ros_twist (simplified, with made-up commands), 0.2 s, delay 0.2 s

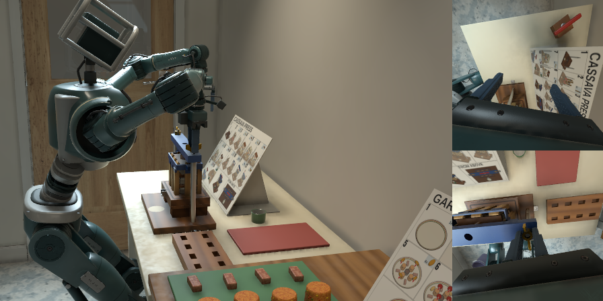R 317 -177 263, 0 0 -100, 10 -99 0, 20. L 440 263 306, 0 0 -100, 93 -37 0, 98. Base. Camera -41 -1652 658, 29 92 -26, 96 -29 3

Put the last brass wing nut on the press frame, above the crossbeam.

right_twist: {linear: {x: 0.000, y: -0.001, z: 0.000}, angular: {x: 0.05, y: -0.02, z: -1.81}}
right_gripper: {position: 0.011}
left_twist: {linear: {x: 0.000, y: 0.000, z: 0.000}, angular: {x: 0.00, y: 0.00, z: 0.00}}
left_gripper: {position: 0.098}
cmd_vel: {linear: {x: 0.000, y: 0.000}, angular: {z: 0.00}}
